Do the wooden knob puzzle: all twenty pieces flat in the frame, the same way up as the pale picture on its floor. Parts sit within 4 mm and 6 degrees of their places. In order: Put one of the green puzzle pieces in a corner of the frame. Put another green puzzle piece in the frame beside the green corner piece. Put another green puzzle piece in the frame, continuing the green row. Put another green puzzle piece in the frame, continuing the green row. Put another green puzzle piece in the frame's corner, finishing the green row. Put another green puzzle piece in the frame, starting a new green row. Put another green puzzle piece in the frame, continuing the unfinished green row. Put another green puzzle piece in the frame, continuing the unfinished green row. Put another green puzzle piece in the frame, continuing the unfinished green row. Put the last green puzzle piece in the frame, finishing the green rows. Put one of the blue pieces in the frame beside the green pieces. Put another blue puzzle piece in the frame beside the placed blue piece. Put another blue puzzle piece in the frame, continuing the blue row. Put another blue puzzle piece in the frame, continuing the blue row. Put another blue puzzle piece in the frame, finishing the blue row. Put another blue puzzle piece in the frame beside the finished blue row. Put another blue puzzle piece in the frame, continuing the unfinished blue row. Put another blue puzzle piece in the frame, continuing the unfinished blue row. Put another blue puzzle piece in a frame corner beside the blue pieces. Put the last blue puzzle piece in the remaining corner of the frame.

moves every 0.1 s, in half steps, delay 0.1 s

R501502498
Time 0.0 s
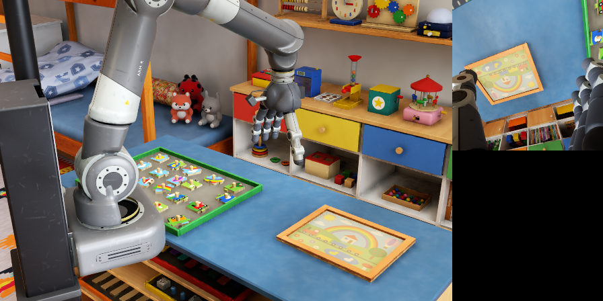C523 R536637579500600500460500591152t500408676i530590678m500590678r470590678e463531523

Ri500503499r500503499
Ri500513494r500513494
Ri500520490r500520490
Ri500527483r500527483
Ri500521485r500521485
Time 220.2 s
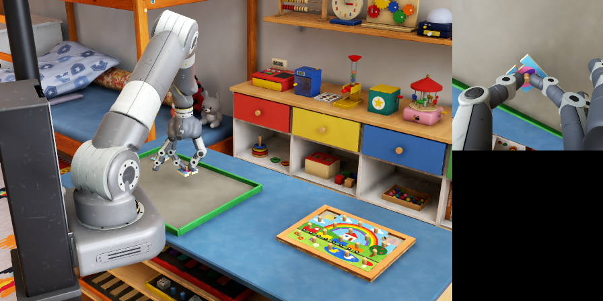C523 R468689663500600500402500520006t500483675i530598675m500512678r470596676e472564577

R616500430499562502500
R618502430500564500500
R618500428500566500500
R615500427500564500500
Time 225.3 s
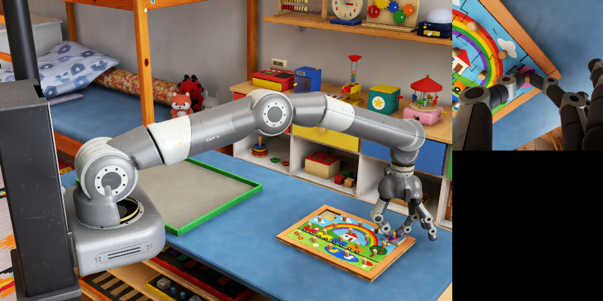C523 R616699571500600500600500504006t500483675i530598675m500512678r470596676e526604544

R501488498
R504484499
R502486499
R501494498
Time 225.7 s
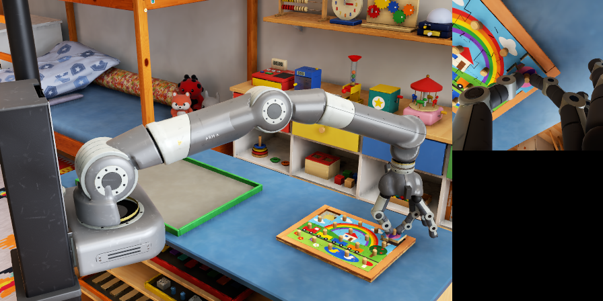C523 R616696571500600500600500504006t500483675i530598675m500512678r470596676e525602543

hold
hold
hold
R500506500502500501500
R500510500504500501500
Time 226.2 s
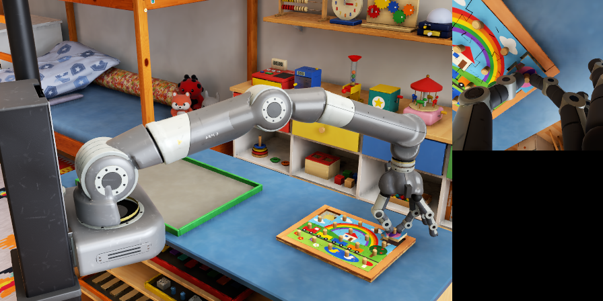C523 R616696571500600500600500504006t500483675i530598675m500512678r470596676e525601543

R501514498
R501516498502500499500
R501518498
R501516498
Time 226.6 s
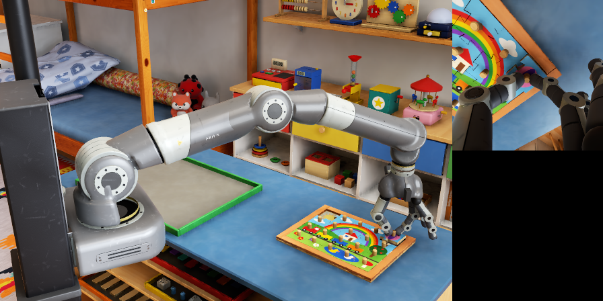C523 R616698571500600502600500504006t500483675i530598675m500512678r470596676e525601543

R501514498
R502512499
R502508499
hold
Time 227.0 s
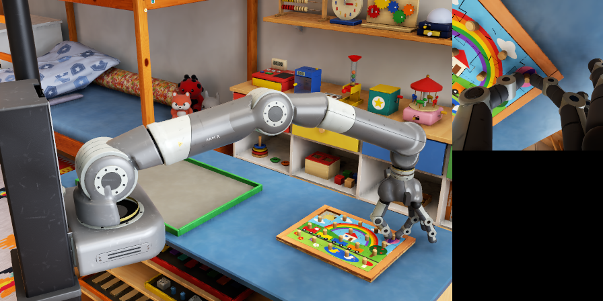C523 R616701571500600502600500504006t500483675i530598675m500512678r470596676e526603543

hold
R501504498t500506498i500499500m500492497
R501506498t500499500i500501500m500499500
R502504499t500498500i500501500m500501500
Rt500497500m500503500
R501502498t500497500i500499500m500504500
R501500498t500492500i500507496m500511500r500508496
R502492499500498500500t500491500i500514492m500511500r500518490
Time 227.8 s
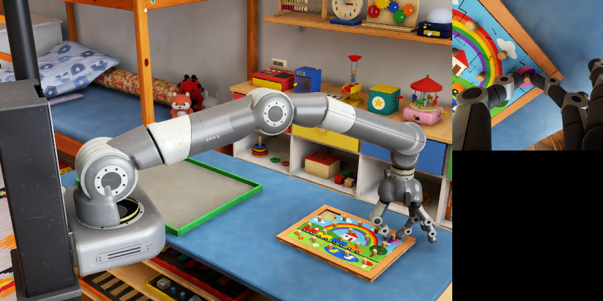C523 R616701571500600502600500504013t500479675i530599675m500516678r470596676e526603543

R502480499500496500500t500495500i500515490m500507500r500520488
R501458498500486500500i500511492r500518488
R498442494500472500500i500506495r500512491
R498434492500454500500r500507494
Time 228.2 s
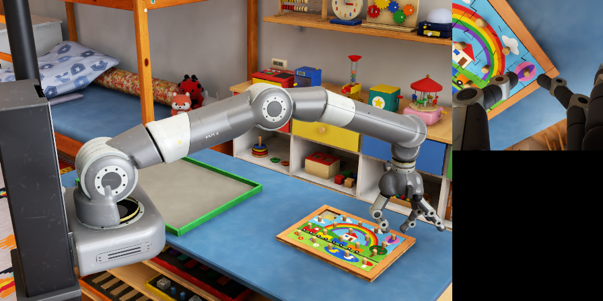C523 R616694571500600502599500512028t500473675i530612668m500525678r470619662e525600542

R497438490498438501500i500507495r500503497
R497452488498430501500i500507495r500504496
R495468489498428501500
R496482491498436501500i500505496
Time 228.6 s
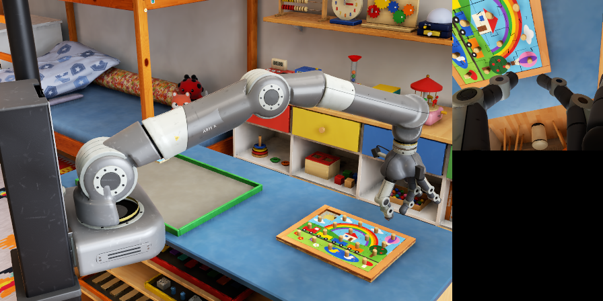C523 R615681569500600501583499556028t500473675i530617663m500525678r470621660e523591540

R498490492498446501500i500507494r500503497
R498496492498456501500
R498498494500466500500
R499500496500478500500r500503497
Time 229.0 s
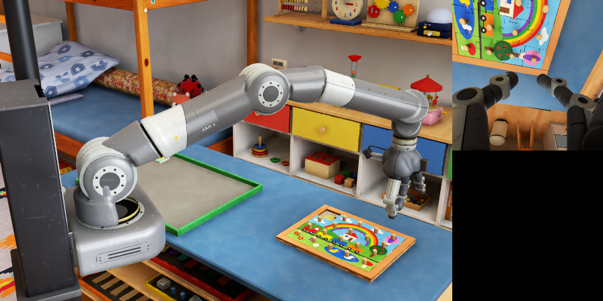C523 R614679567500600500555500584028t500473675i530624658m500525678r470620661e523588538

R499502496500486500500
Rr500503497
Rr500503497
Rr500503497
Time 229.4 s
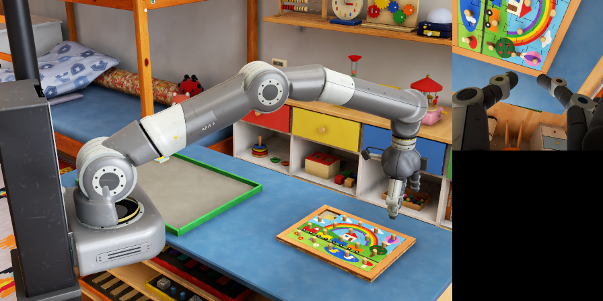C523 R613678567500600500547500588028t500473675i530625657m500525678r470618663e522587537

Rr500507494
hold
Rr500508493 B498500506
Rr500503497 B495500516
B491500528
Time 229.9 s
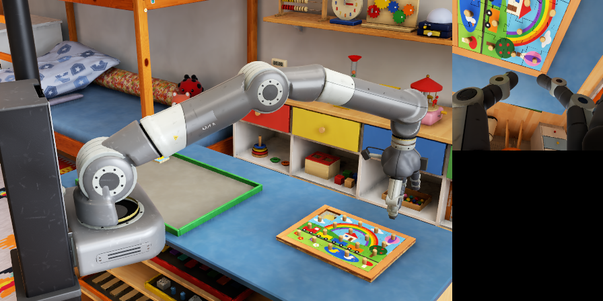C523 R613679568500600500547500589028t500473675i530625657m500525678r470624658e522587537

R501502502 B488500538
R501502502 B484499548
B481499558
R498500501500498500500 B479499565
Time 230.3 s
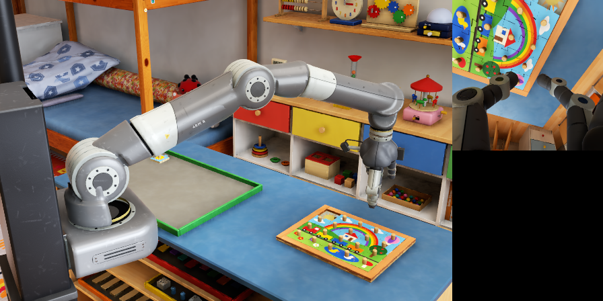C523 R600679586500600500537500593028t500473675i530625657m500525678r470625657e513587545

R498500501 B478499569
B476498574
B475498579
R498498501 B474498578
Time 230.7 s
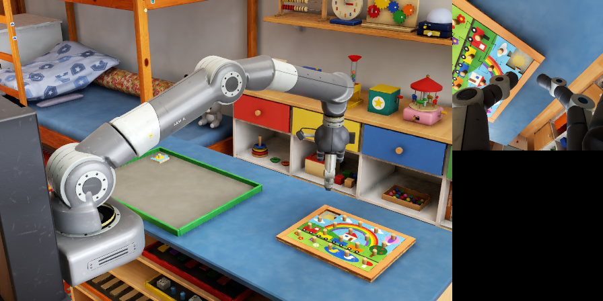C523 R571679617499600500516500599028t500473675i530625657m500525678r470625657e493586560

B475498576
B476498575
B477498571
B478498564
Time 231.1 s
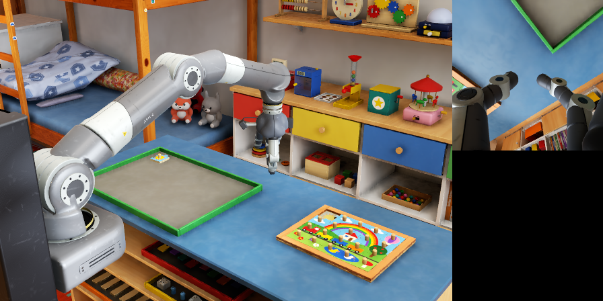C523 R530679643500600500492500600029t500473675i530625657m500525678r470625657e468587569

B481499557
R502500499 B484499548
R504500499 B487499540
B490499530
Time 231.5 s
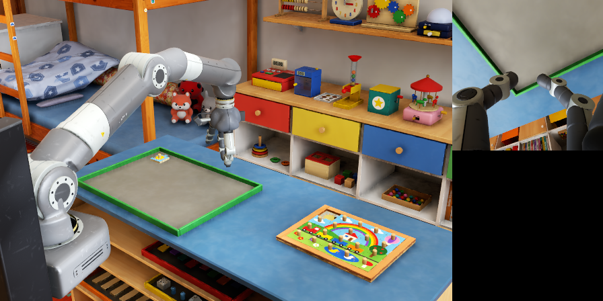C523 R496679656500600500474500597029t500473675i530625657m500525678r470625657e448586572

R504500499 B494499518
B499500508
R504502499 B507500510
B520500524
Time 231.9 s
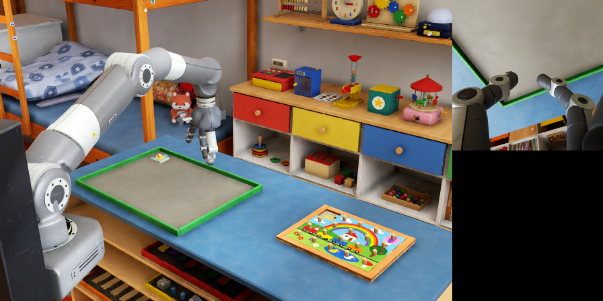C523 R484679658500600500468500595029t500473675i530625657m500525678r470625657e441586572

B533501542
R496502507 B543502556
R493502504 B549503564
B552503566
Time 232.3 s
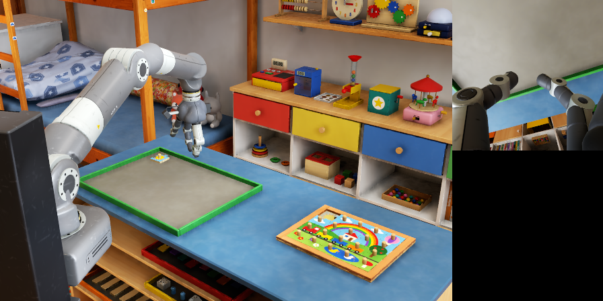C523 R467679679499600500458499591029t500473675i530625657m500525678r470625657e435586589

B551503563
B544502555
B534501544
B522501528
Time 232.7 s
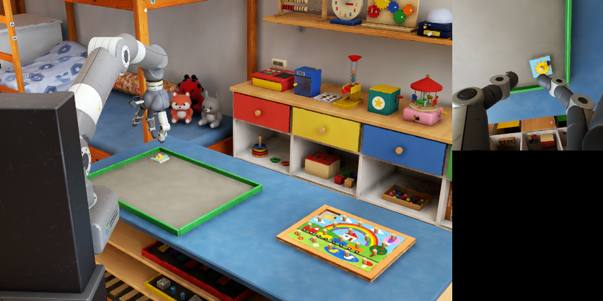C523 R434679710500600500442500581029t500473675i530625657m500525678r470625657e418584614

R506502498 B509500512
R507504504
hold
hold
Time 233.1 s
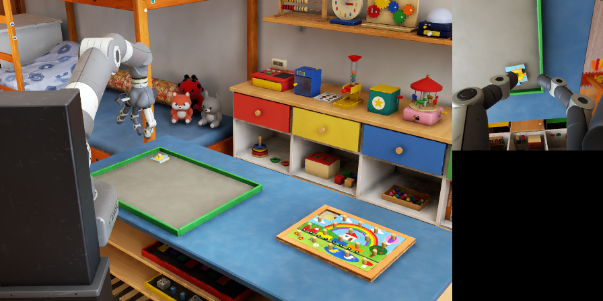C523 R423679717500600500437500578029t500473675i530625657m500525678r470625657e413587621

hold
hold
R504500501500494500500 B500500500
R506500500500484500500
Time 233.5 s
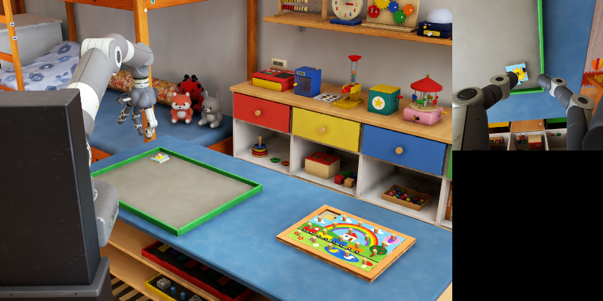C523 R424679717500600500438500578029t500473675i530625657m500525678r470625657e414587621

R511500501500472500500
R517500502500460500500
R523500502500446500500
R528500503500436500500
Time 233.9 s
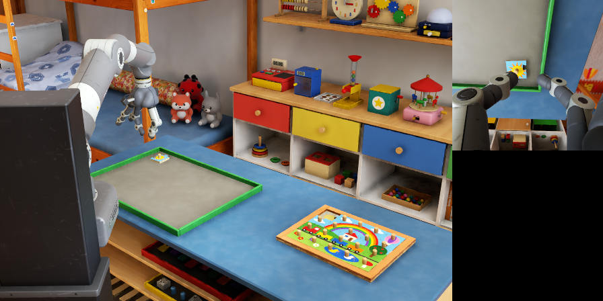C523 R426679717500600500423500564029t500473675i530625657m500525678r470625657e416588621

R528508505500430500500
R530518505500432500500
R528536503500440500500
R521550503500448500500
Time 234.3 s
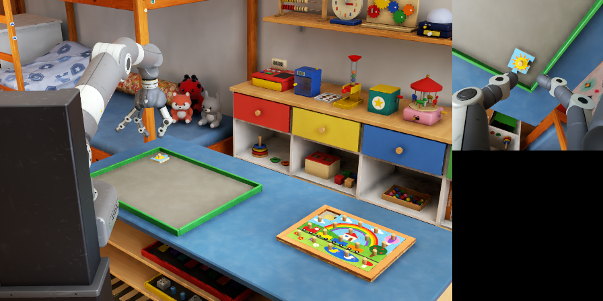C523 R433681718500600500402500517029t500473675i530625657m500525678r470625657e421591622

R513554503502464499500
R509548502502482499500
R504536499500492500500
R502522501
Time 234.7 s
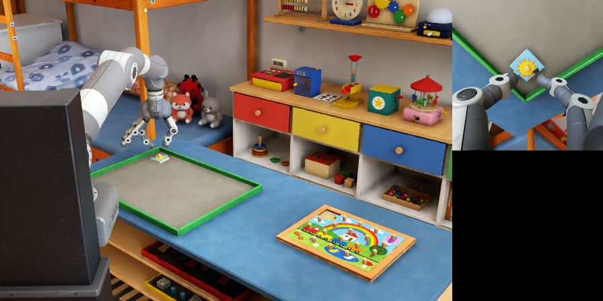C523 R436692718500600500401500489029t500473675i530625657m500525678r470625657e424597623

R500510500
hold
hold
hold
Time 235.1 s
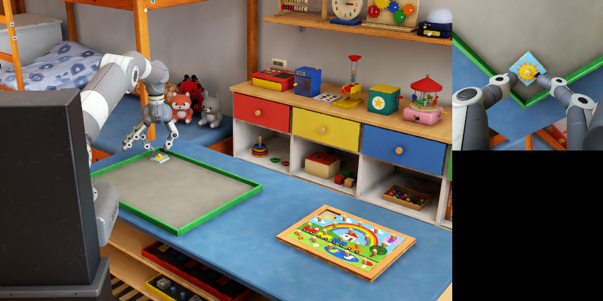C523 R437695718500600500401500488029t500473675i530625657m500525678r470625657e424599624

hold
R500500500
hold
R498500501
R498498499
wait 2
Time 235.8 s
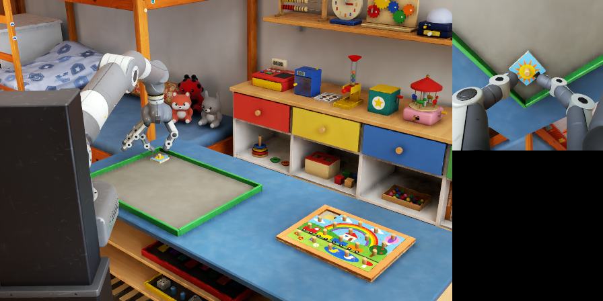C523 R436695718500600500401500488029t500473675i530625657m500525678r470625657e424599624

hold
R501510502t500504500m500495500
R501520502
R501524502m500495500
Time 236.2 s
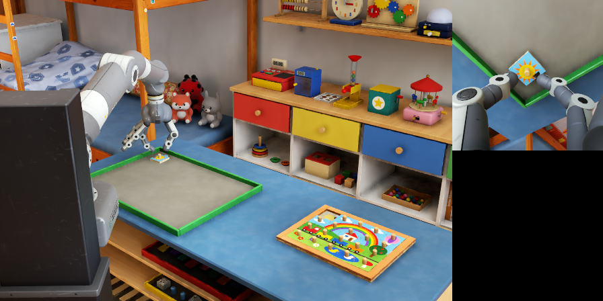C523 R436695718500600500401500488027t500474675i530625657m500524678r470625657e424599624

R500522500502500499500t500504501m500495500
R498516501t500504501m500495500
R500512500t500504500m500495500
Rt500506500m500495500
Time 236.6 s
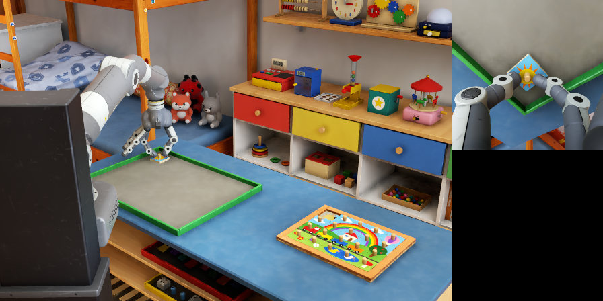C523 R436700718500600500401500488016t500478676i530625657m500517678r470625657e424602624

Rt500506500m500495500
Rt500505500m500500499
Rt500502499m500495498r500499501
Rt500505497i500497502m500488495r500495504
R498500501t500509496i500493506m500482493r500493506
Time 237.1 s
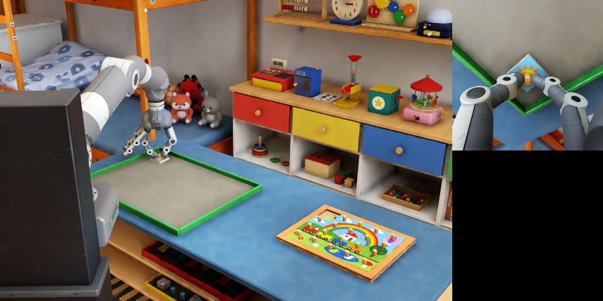C523 R436701718500600501401500488009t500483676i530625657m500515678r470625657e424602624

R500494500t500511495i500493506m500481492r500492506
R500486500i500492506r500492506
R500474500i500492506r500492506
R500466500i500492506r500492505
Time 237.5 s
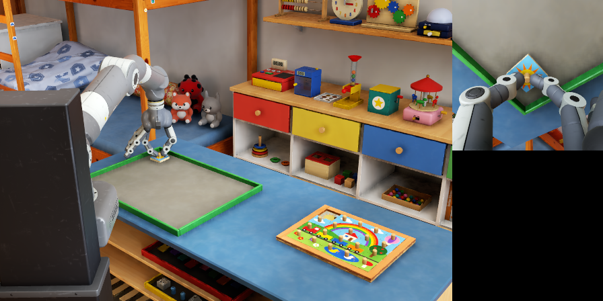C523 R436700718500600500401500488006t500483676i530618663m500513678r470617663e424601624

R500466500i500492505r500492505
R500474500i500492505r500492505
R500486500r500492505
Ri500494503r500492505
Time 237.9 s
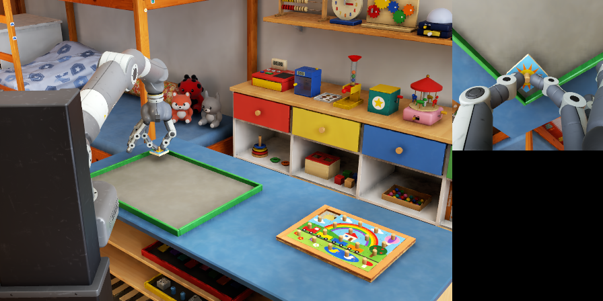C523 R436693718500600501401500488006t500483675i530606671m500513678r470606670e424598623

Ri500495503r500492504
Ri500495502
R501500498i500496502
R507494494500504500500
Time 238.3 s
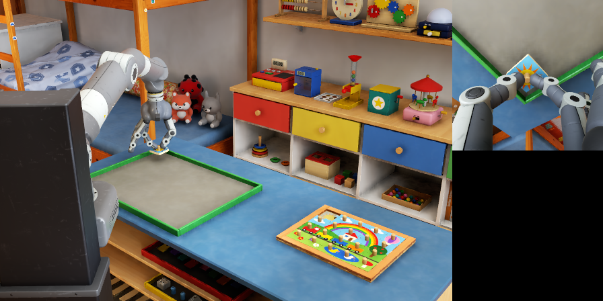C523 R436692718500600501401500488006t500483675i530600674m500513678r470597676e424597623

R516486490500510500500i500496501r500498501
R531484477500520500500
R548486463498530501500
R567488447500542500500
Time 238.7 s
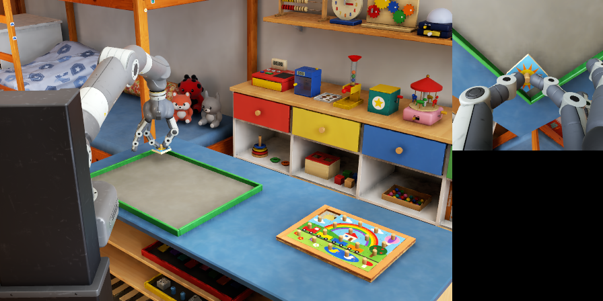C523 R440690716500600501400500496006t500483675i530595676m500513678r470595676e425593621

R583492437500552500500
R595494428500560500500
R602498422498566501500
R605500419498568501500
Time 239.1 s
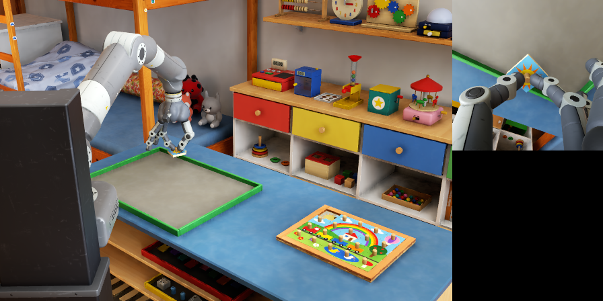C523 R457688702500600501406500534006t500483675i530594676m500513678r470594677e433580614

R604500421500566500500
R604500421500566500500
R605498419498568501500
R605498419498566501500
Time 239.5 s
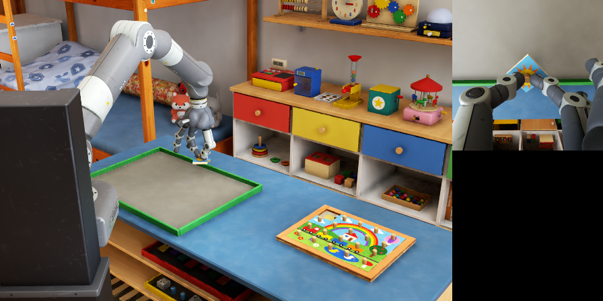C523 R479689684500600501435500576006t500483675i530595676m500513678r470594677e440572606

R604500421500566500500
R604502421500566500500
R605500421498566501500
R605498419498566501500
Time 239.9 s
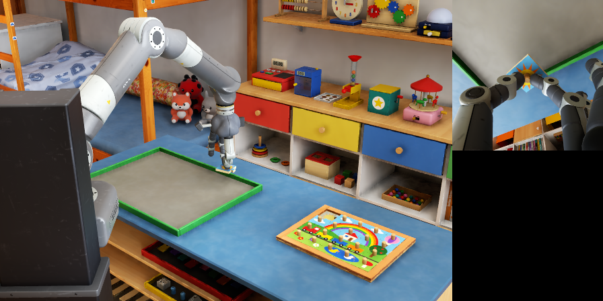C523 R502689666500600501481499598006t500483675i530595676m500513678r470594677e448570600

R604500421500566500500
R604500421499568498500
R604500421499568498500
R604500421500566500500
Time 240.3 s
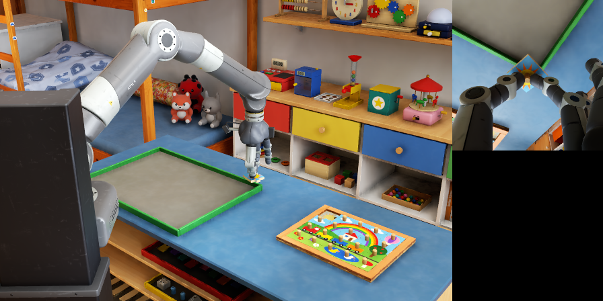C523 R525688648500600500533500594006t500483675i530594676m500513678r470594677e456572596

R605500419500566500500
R605502421500566500500
R604500421499566498500
R600500422499564498500
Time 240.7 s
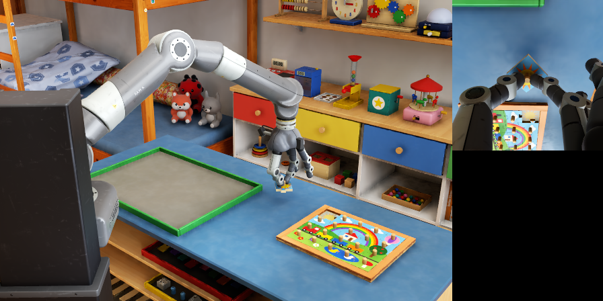C523 R548689630499600500575501566006t500483675i530595676m500513678r470594677e467579591

R595500428501560498500
R585504437502554499500
R571510446500546500500
R553518459499534498500
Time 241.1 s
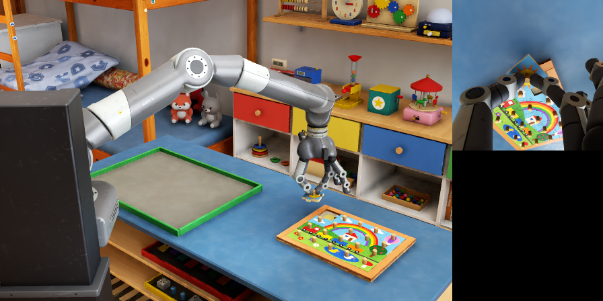C523 R568689614499600500597501525006t500484675i530595676m500513678r470594677e479590585

R539522469501524498500
R524520481501516498500
R514516490499508498500
R504510499
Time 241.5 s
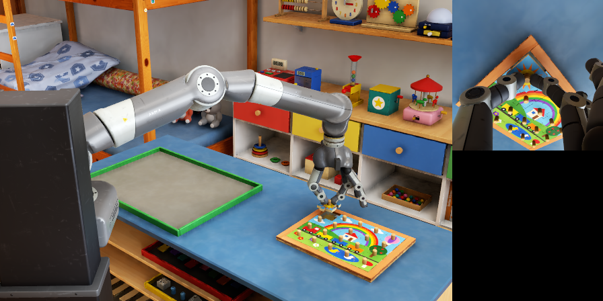C523 R577693607500600500600500504006t500484675i530595676m500513678r470594677e485599580

hold
hold
R500498500
R500500500
